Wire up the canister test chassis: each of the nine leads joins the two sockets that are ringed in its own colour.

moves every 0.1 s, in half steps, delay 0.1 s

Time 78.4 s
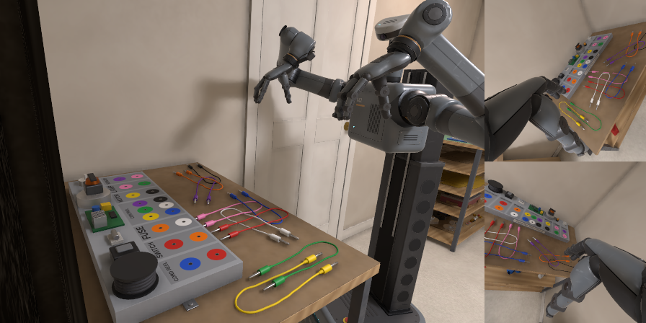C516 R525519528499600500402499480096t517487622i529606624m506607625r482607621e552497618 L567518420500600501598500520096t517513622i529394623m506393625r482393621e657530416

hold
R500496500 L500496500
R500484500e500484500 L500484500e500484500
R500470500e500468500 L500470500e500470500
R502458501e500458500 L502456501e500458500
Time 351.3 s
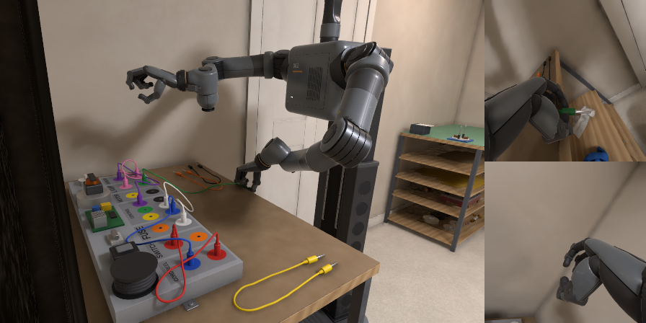C516 R415514479424564494436423495009t518528608i526565608m506544575r487540567e466494574 L504605515482598495571509430002t517468608i525442609m506457575r487460567e559536419

Lt503484491i499515490
Lm500500497r500500497
Lt503483492i499516491m500500497r500500497
Lm500500497r500500497
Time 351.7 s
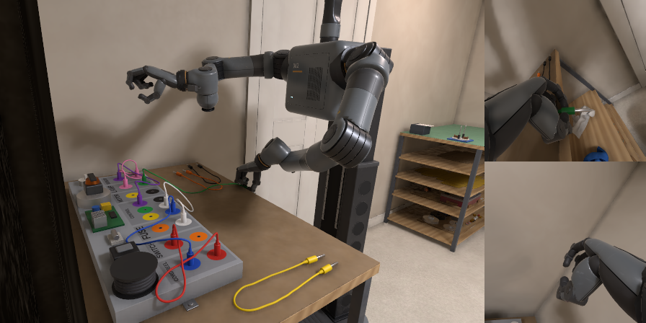C516 R415514479424564494436423495009t518528608i526565608m506544575r487540567e466494574 L504605515482598495571509430000t517466607i525443608m506457571r487460563e559536419

Lt503487494i499512493m500500497r500500497
Lt503489495i499511494m500500497r500500497
L498494499m500500497
L500482500m500500497r500499497
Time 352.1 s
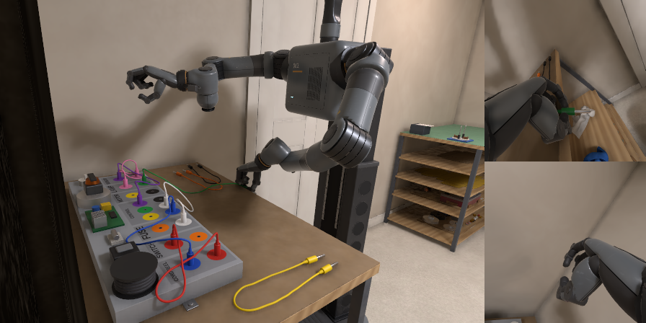C516 R415514479424564494436423495009t518528608i526565608m506544575r487540567e466494574 L504605515482598495571509430000t516466607i525444608m506456568r487460559e559536419

L500468500e487482490
L500456500m500499498e484476488
L500456500m500499498r500499499e488480488
L502466501e491486492
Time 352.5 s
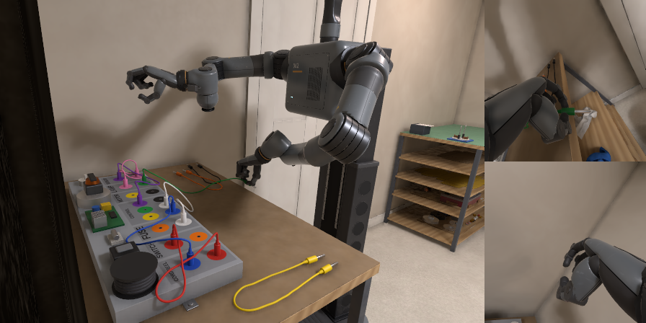C516 R415514479424564494436423495009t518528608i526565608m506544575r487540567e466494574 L504598515482598495571510430000t516466607i525444609m506456565r487459557e557532417

L500478500
L500490500
hold
hold
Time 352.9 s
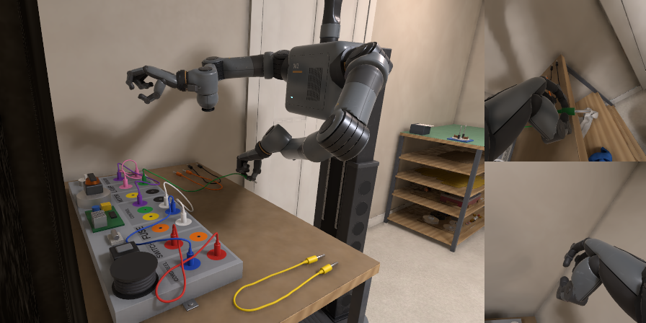C516 R415514479424564494436423495009t518528608i526565608m506544575r487540567e466494574 L504594515482598495571509430000t516466607i525444609m506455564r486458556e556530416

hold
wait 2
L486476484500498504500
L472452469498498511500
L464442459496496514500
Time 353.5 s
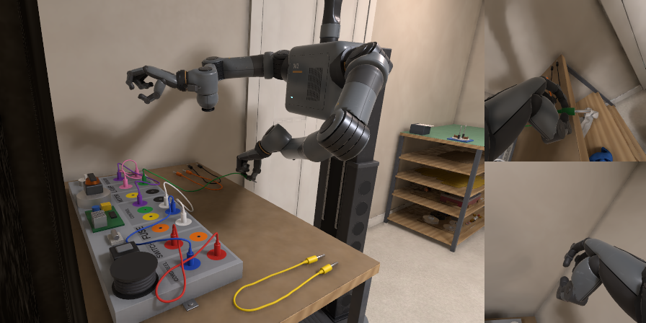C516 R415514479424564494436423495009t518528608i526565608m506544575r487540567e466494574 L503592514481598494571510431000t516466607i525444609m506455564r486458556e556529415

L462440458496496514500t504488494i499511493r500499500
L464438459496496514500e503458476
L464440459495496516500e503458476
L464440459495496516500e505462480
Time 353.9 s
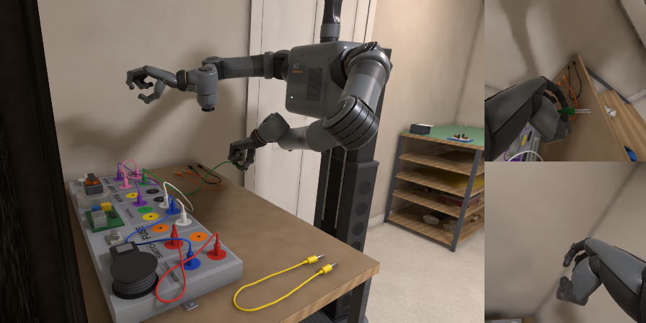C516 R415514479424564494436423495009t518528608i526565608m506544575r487540567e466494574 L494579505471595491572516432000t516466607i525444609m506455564r486457556e557521410

L464440459493496515500e507462481
L461442457493496515500e509462482
L458448453493496515500e510464483
L456456449493494515500e512470484
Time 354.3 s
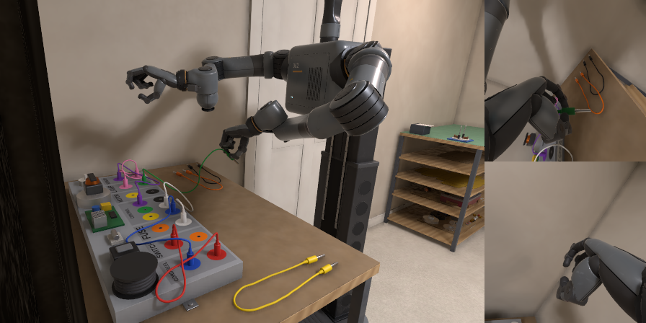C516 R415514479424564494436423495009t518528608i526565608m506544575r487540567e466494574 L486566496461591487572521434000t516466607i525444609m506455564r486457556e559513405

L453464447493494515500e514474485
L450476444493496515500e515478488
L450484441493496515500e515484491
L450488441493496515500t504487494i499512493e513490494
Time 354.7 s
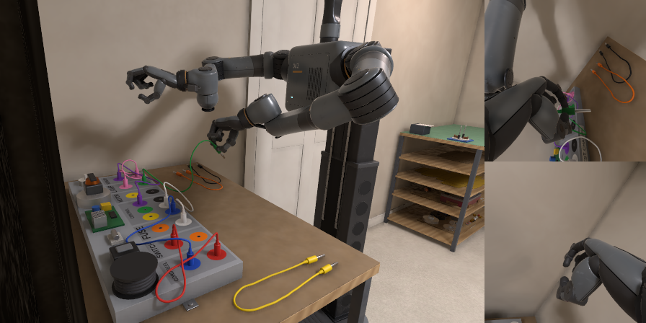C516 R415514479424564494436423495009t518528608i526565608m506544575r487540567e466494574 L475558485452585481571526435000t516466607i525444609m506455564r486457556e562507402

L448488440492496514500
L448492440492496514500
L448492440492496514500
L448492440492496514500t504486493i499513492
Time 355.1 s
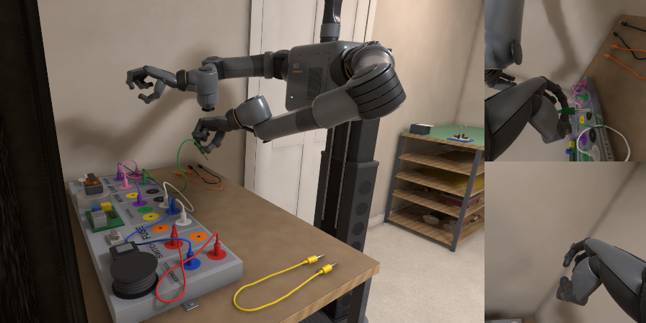C516 R415514479424564494436423495009t518528608i526565608m506544575r487540567e466494574 L463556472444579475571530436000t517466607i525444609m506455564r486457556e564505401

L448490440491496515500i499514491e500500500
L448490440492496514500t505485492e496504502
L447488441492496514500t505484491i499515490e495510504
L449490442490494513500t505483491i499516490e494514506
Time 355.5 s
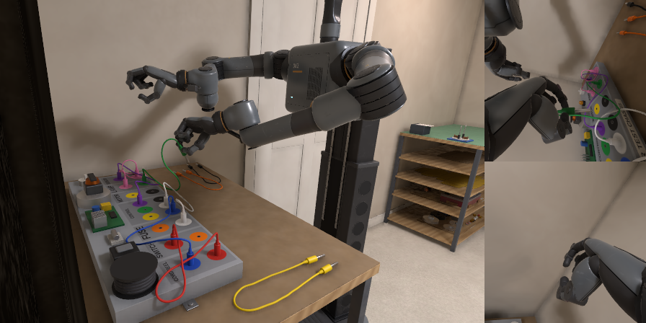C516 R415514479424564494436423495009t518528608i526565608m506544575r487540567e466494574 L453554460438572469569532436000t517466607i525444609m506455564r486457556e564506401

L450492441490494513500e493518507
L448496440490496513500e492522509
L449502442490496513500e490530513
L452520449490496513500e490546520
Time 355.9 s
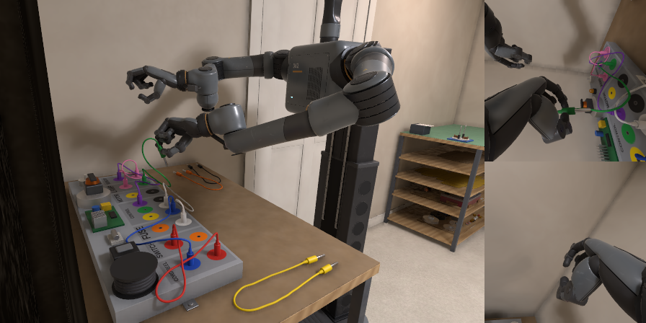C516 R415514479424564494436423495009t518528608i526565608m506544575r487540567e466494574 L440552446432563462568535436000t517466607i525444609m506455564r486457556e563509402

L460542459490496513500e491566530
L474560474490496513500e497580538
L487572487488496512500e505584545
L496570495490496508500e506574544
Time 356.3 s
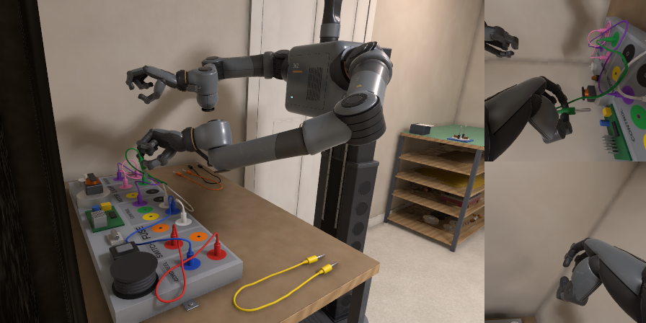C516 R415515479424564494436424495009t518528608i526565608m506544575r487540567e466494574 L431559437428553455567536435000t517466607i525444609m506455564r486457556e561522408

L501558498494498506500e507554535
L502536501e504528521
L502518501
hold
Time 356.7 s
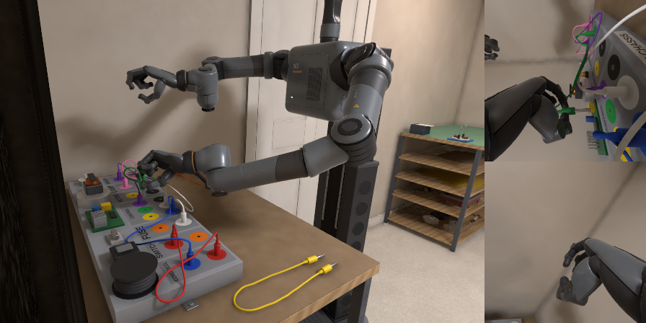C516 R415514479424564494436423495009t518528608i526565608m506544575r487540567e466494574 L430571436427548452567536435000t517466607i525444609m506455564r486457556e562533416

L502502501
hold
hold
L502514501498500499500
L503528502494500499500
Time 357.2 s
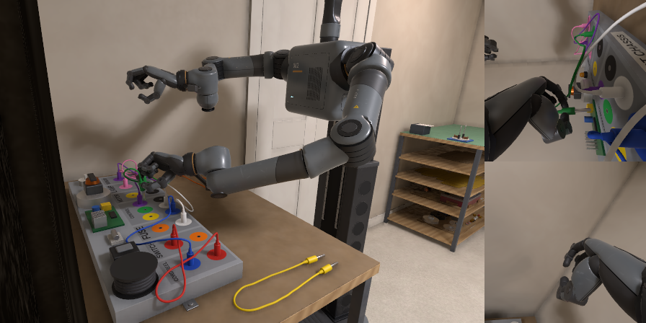C516 R415514479424564494436423495009t518528608i526565608m506544575r487540567e466494574 L430572436426548452566536435000t517466607i525444609m506455564r486457556e562534416

L503530502494500499500
L503524502496500500500
L502518501498500499500
L500512500t503482491i498517489
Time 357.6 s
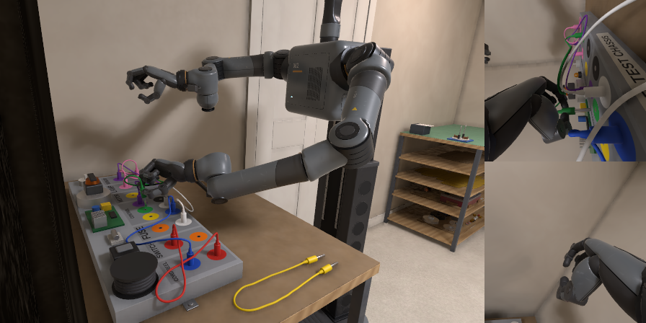C516 R415514479424564494436423495009t518528608i526565608m506544575r487540567e466494574 L431577437427546450567533433000t517466607i525444609m506455564r486457556e562535418

L500508500
L500510500
L500512500
L502514501
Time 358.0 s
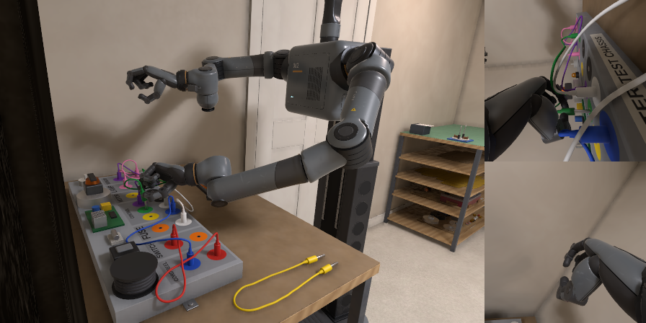C516 R415514479424564494436423495009t518528608i526565608m506544575r487540567e466494574 L431579437427546450567533433000t515466607i525444609m506455564r486457556e561536418

hold
hold
hold
hold
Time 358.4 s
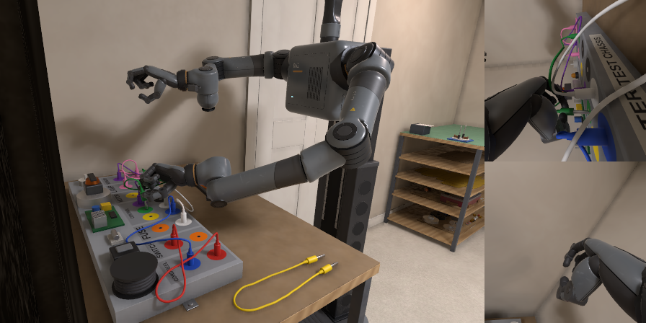C516 R415514479424564494436423495009t518528608i526565608m506544575r487540567e466494574 L431580437427546450567533433000t514465607i525444609m506455564r486457556e561536419

L503496499
L503482499
L499468497
L500462500
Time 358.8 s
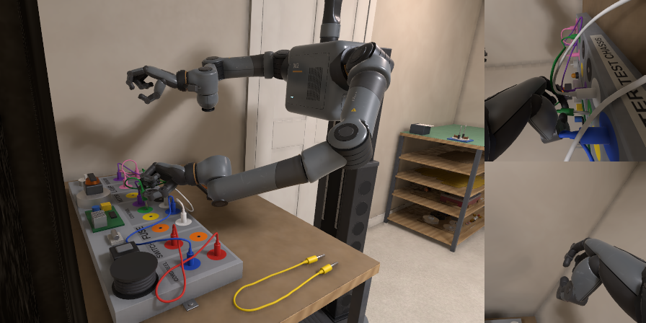C516 R415515479424564494436424495009t518528608i526565608m506544575r487540567e466494574 L431579437427547450567533433000t514465607i525444609m506455564r486457556e562536418

L502474501
hold
L500500500
hold
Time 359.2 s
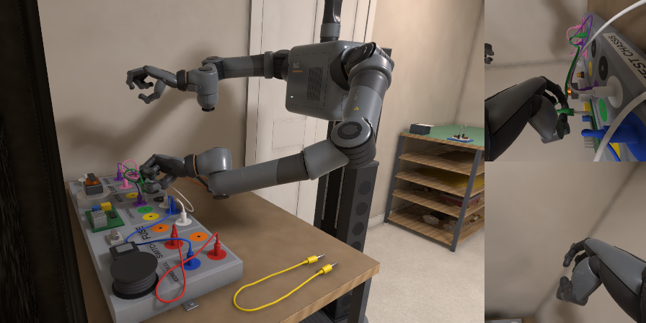C516 R415514479424564494436423495009t518528608i526565608m506544575r487540567e466494573 L431574437427547450567533433000t514465607i525444609m506455564r486457556e563535417

hold
hold
hold
hold
hold
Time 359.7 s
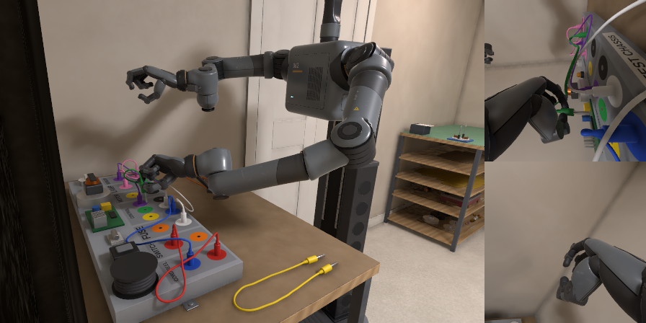C516 R415514479424564494436423495009t518528608i526565608m506544575r487540567e466494574 L431574437427547450567533433000t514465607i525444609m506455564r486457556e563535417

hold
L499508502504500505500
L498518503509500508500
L499524502510500506500
L498520499509500505500
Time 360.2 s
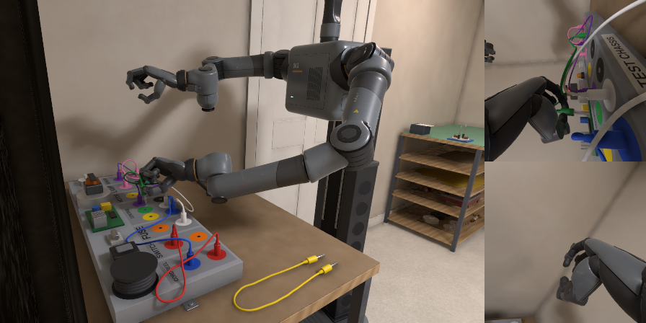C516 R415514479424564494436423495009t518528608i526565608m506544575r487540567e466494574 L431576437425546452566538435000t514465607i525444609m506455564r486457556e563537418

L500516500
L500512500
L499508502
L500508500
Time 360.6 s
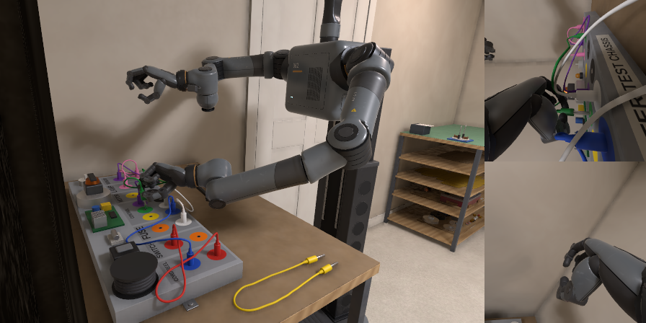C516 R415514479424564494436423495009t518528608i526565608m506544575r487540567e466494574 L430580437425546453565541436000t514465607i525444609m506455564r486457556e561536419

L500510500
L502512501
Lt506482491i498518488
hold
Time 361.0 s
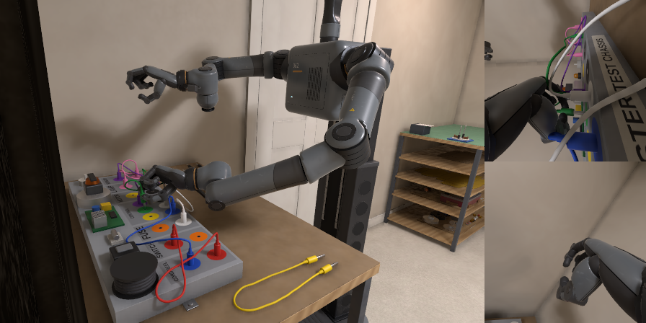C516 R415514479424564494436423495009t518528608i526565608m506544575r487540567e466494574 L430582437425546453565541436000t514465607i525444609m506455564r486457556e561536419

hold
hold
hold
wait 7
L503502499501500506500
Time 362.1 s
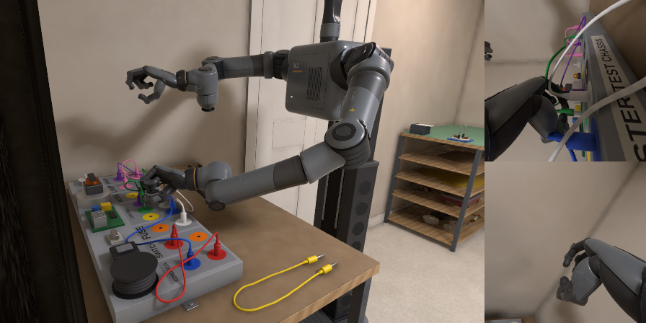C516 R415514479424564494436423495009t518528608i526565608m506544575r487540567e466494574 L430582437425546453565541436000t513465607i525444609m506455564r486457556e561536419

L504504500499500509500
L504510500499500506500
L504516500502500501500
L503516499506500494500
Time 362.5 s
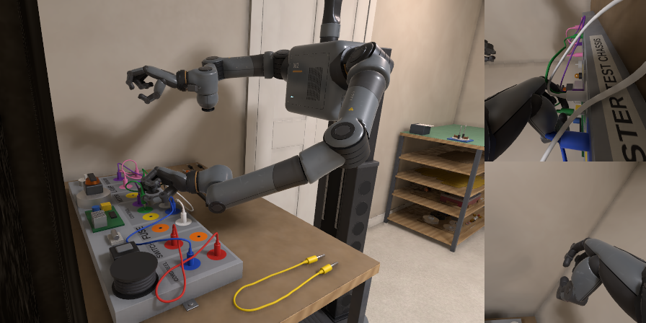C516 R415514479424564494436423495009t518528608i526565608m506544575r487540567e466494574 L431582437423543453563543436000t513465607i525444610m506455564r486457556e560536419

L503518499510498487500
L503516499512498484500
L501518498512498484500e507514507
L501522498508500491500e501510506
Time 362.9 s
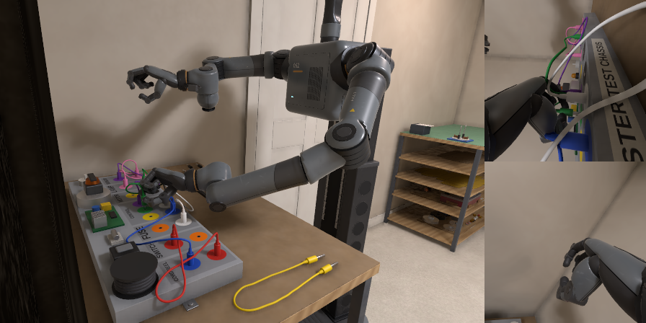C516 R415514479424564494436423495009t518528608i526565608m506544575r487540567e466494574 L431584437428553456568542440000t512464607i525444609m506455564r486457556e560536419

L503530499e495502504
L500540500501500498500e488498504
L502546501e485496505
L502558501
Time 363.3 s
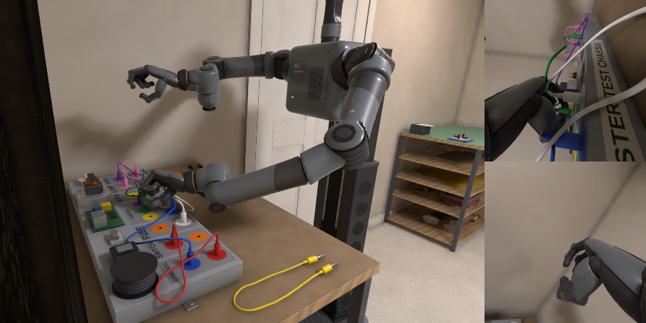C516 R416514479424564494436423495009t518528608i526565608m506544575r487540567e466494573 L431586437429556457569543441000t510463605i525444609m506455564r486457557e560537420

L500560500
L503552499
L503548499
L503530499
